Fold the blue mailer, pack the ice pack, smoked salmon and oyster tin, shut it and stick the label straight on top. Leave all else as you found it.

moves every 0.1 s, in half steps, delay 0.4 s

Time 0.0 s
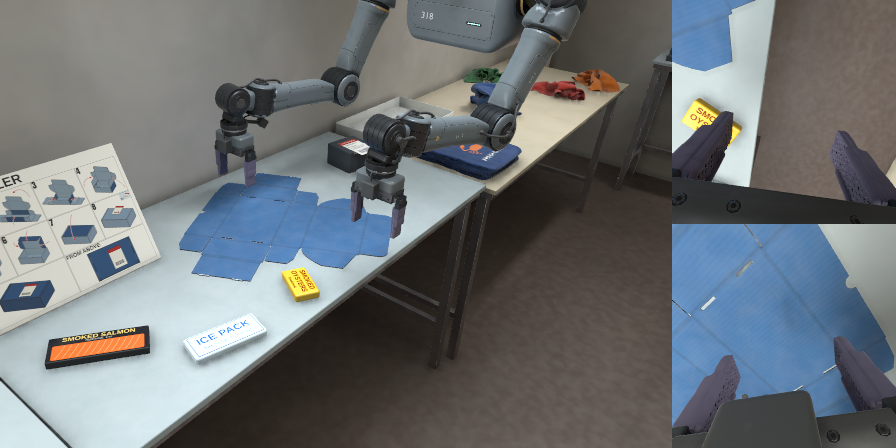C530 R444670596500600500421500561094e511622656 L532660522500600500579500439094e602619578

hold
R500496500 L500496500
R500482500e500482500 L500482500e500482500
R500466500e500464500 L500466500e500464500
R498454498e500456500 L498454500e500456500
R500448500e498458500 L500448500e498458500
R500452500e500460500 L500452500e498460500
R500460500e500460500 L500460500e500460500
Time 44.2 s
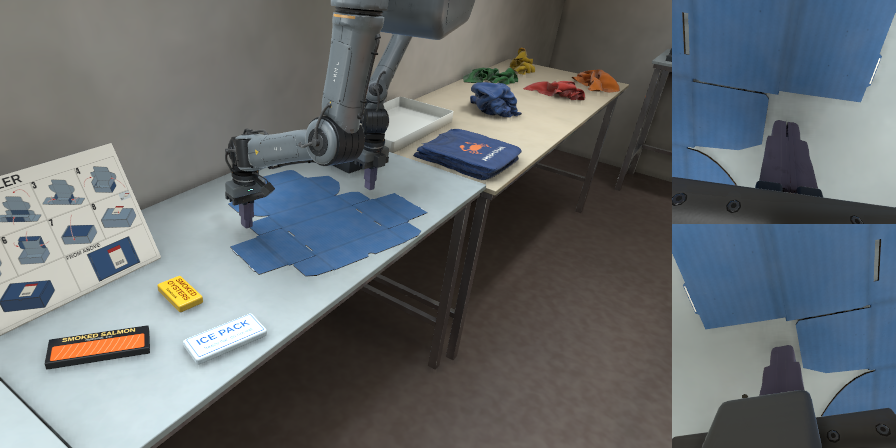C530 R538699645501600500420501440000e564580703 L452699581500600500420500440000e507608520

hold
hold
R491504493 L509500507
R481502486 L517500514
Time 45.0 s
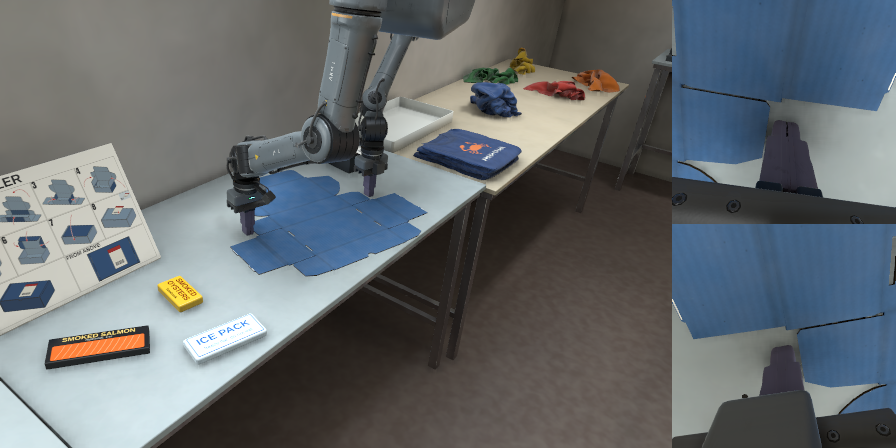C530 R537703645501600500420501440000e562583700 L453704583500600500420500440000e504608521

R481446488 L517448514
R481452488 L517454512
R500478502 L498482498
R524512518 L476514480
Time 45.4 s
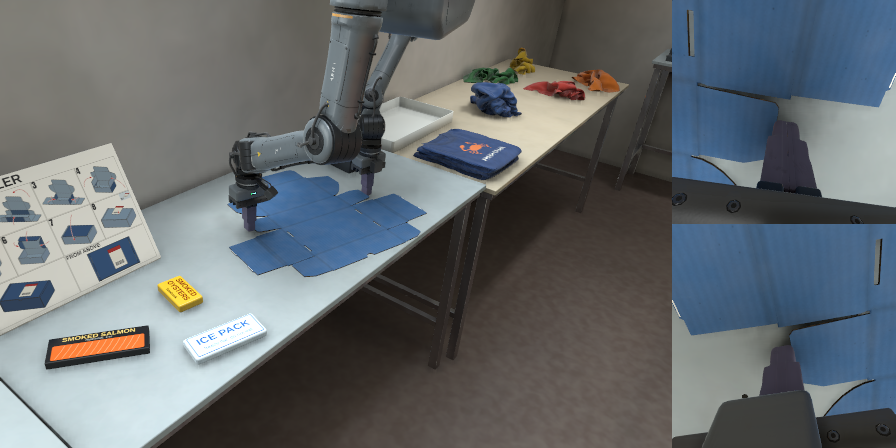C530 R536700643501600501420502440000e561583700 L453699583499600499420499440000e505608520

R526544519 L474544481
R509562507e490518483 L491560493
R493542493 L506542505
R481510486 L517510512
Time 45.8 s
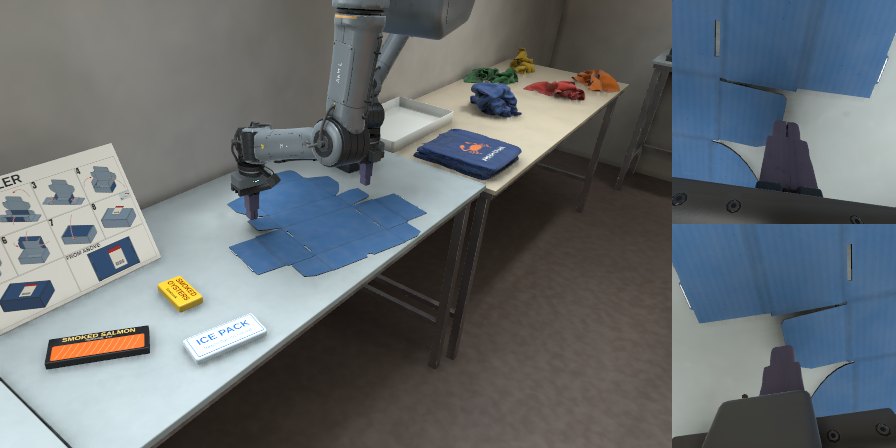C530 R535693643501600500420501440000e562580702 L454693583499600500420499441000e509608519

R483476488 L517476514
R485454489 L515454511
R477448486 L521450516
R472450481 L528452519
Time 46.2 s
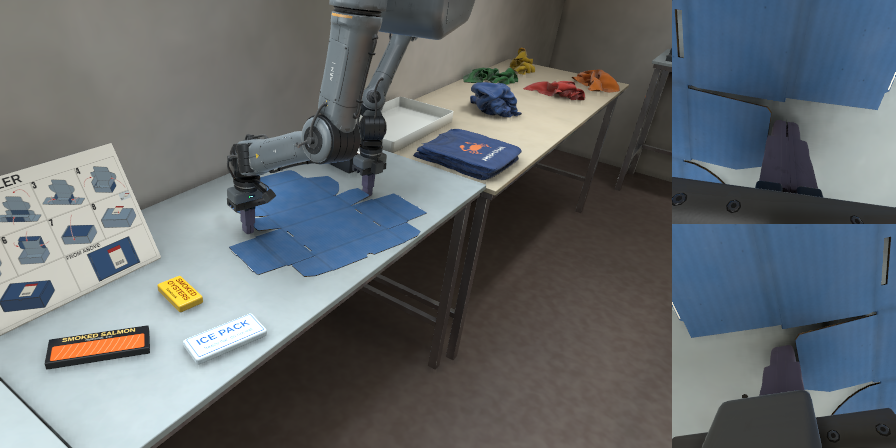C530 R536703644500600500420500440000e562582700 L453703582499600500420499441000e505608521

R464456476 L534458523
R459464470 L542466528
R453476465 L547476535
R447488463 L551488537
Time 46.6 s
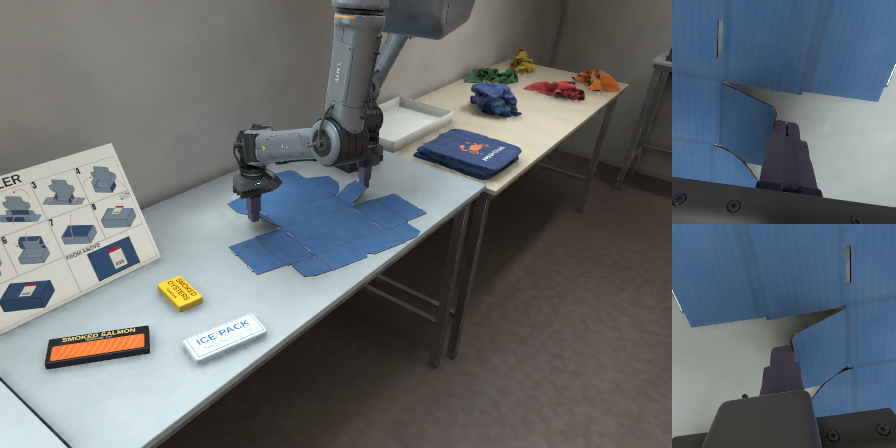C530 R533694641501600500420501440000e561581701 L457693585499600500420499441000e509608520

R447504463 L551504537
R447520463 L551518537
R451538463 L549538537
R457554468e458522454 L545554532
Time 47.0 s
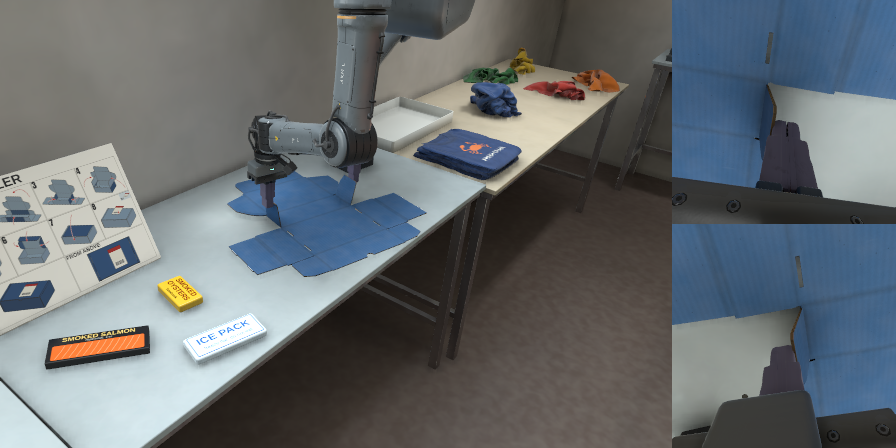C530 R523687634500600500420500440000e556583698 L466687592499600500419499441000e513608520

R470556477 L530556521
R481548488 L517550512
R492528495 L508530505
R498504500 L504502500
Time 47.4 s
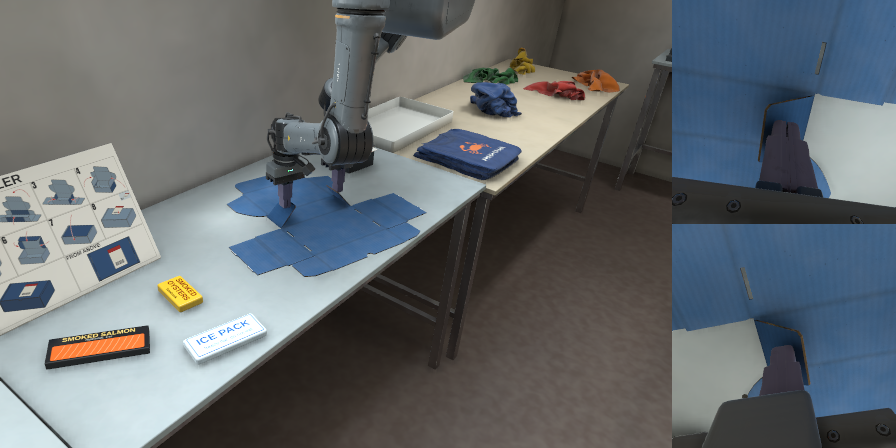C530 R512693626501600500420501440000e546589689 L477693601499600499420499441000e512608522

R500470500 L502470500
R504436500 L500436498
R510416505 L493414493
R519412508 L488414481
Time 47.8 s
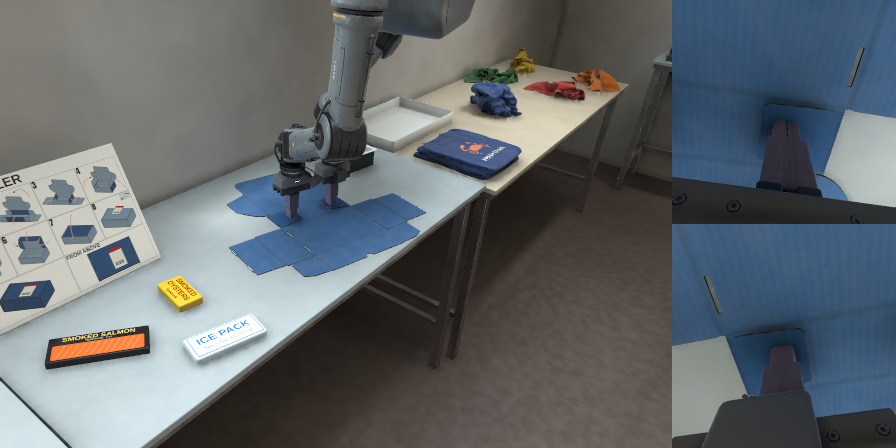C530 R508701624501600500420501440000e541592682 L480701603499600499420499441000e509608526

R549436513 L474438455
R581468516 L461466428
R599488517 L456488413
R601496518 L452498411
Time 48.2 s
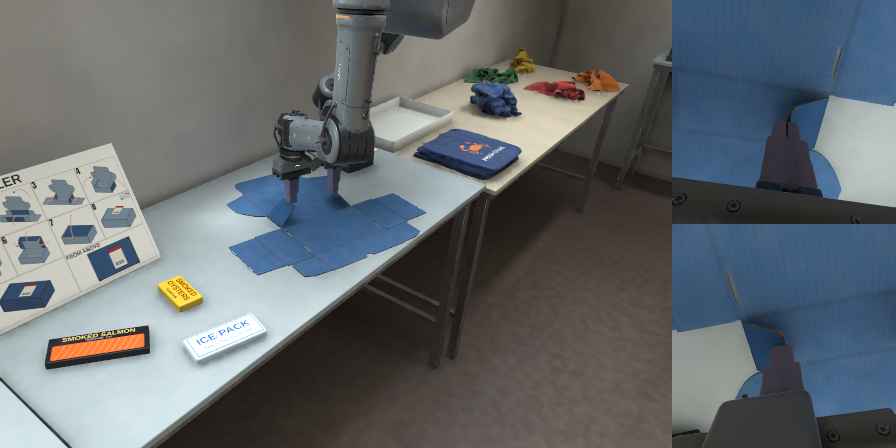C530 R510686624500600500420500440000e544590687 L480686602499600500420500441000e513608522

R599498519 L450498413
R599500517e556464542 L452498413
R599500517e551460539 L454500413
R597500519e547458535 L452500415
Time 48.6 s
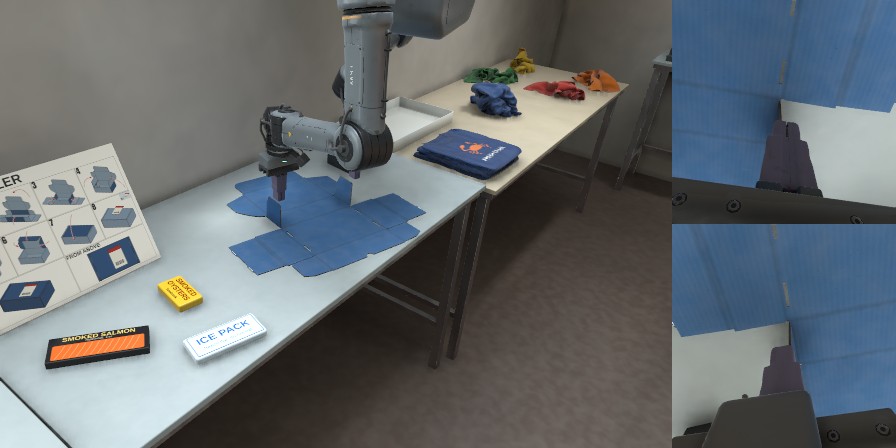C530 R527680628500600500420500440000e554586695 L471680586500600500419500441000e521607514

R597500519 L452500415
R593504517 L454504413
R585524514 L459524422
R569544513e533506493 L464544436e470504481
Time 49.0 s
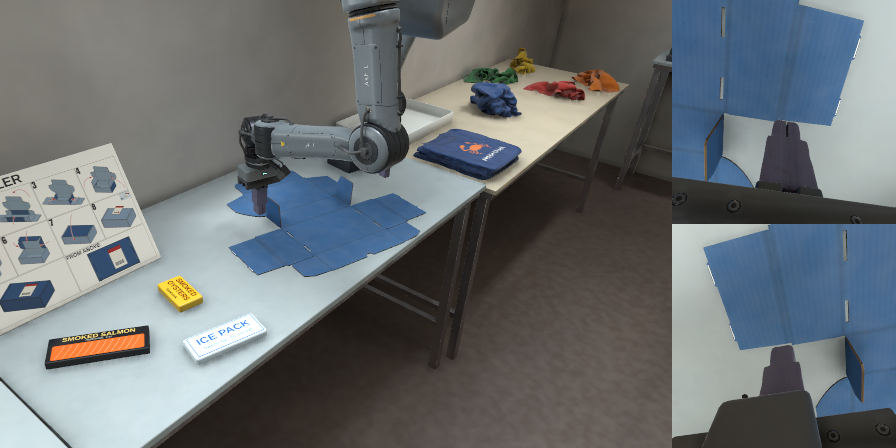C530 R549680632501600500420501440000e567579703 L461679566500600500419500441000e528606512

R541556508e526520482 L476556462
R516558504 L492556483
R500536502 L498534496
R498512500
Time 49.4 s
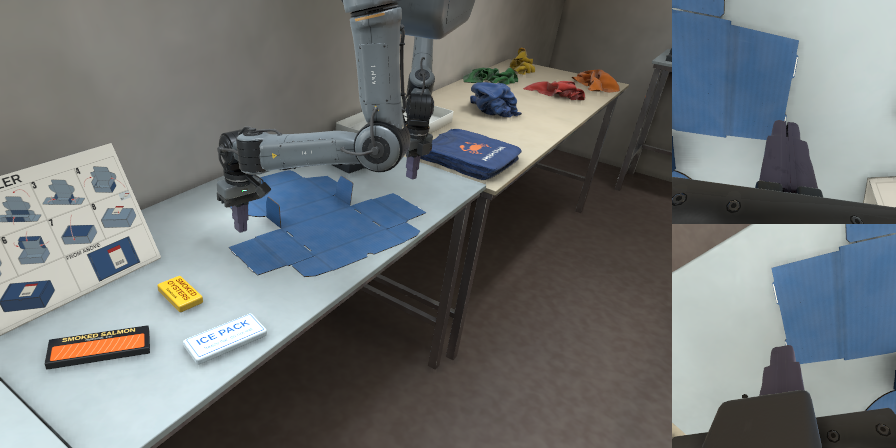C530 R569683636501600500420501440000e574573708 L452683549500600500419500441000e530606514

L502502502
hold
R498504500 L500504500
R496530502 L498530500
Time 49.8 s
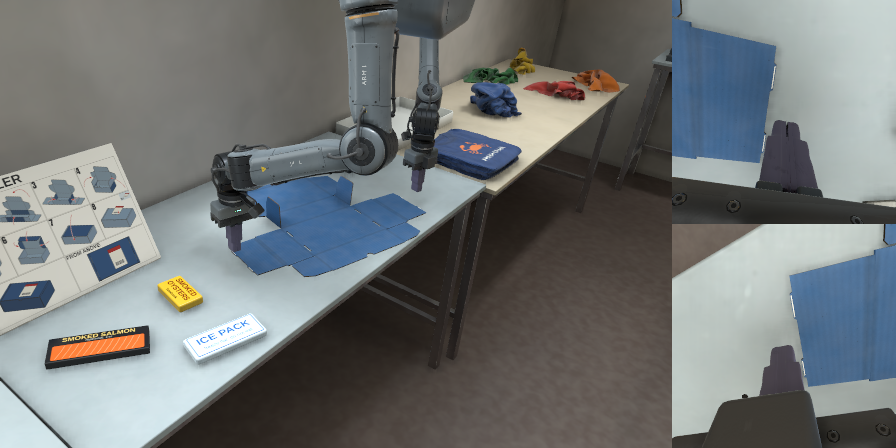C530 R573693637500600500420500440000e577577704 L449692545499600500420499441000e523606508

R496554502 L498554498500498500500
R496550500 L496548496
R496532498 L500532500
R490514495 L511516509
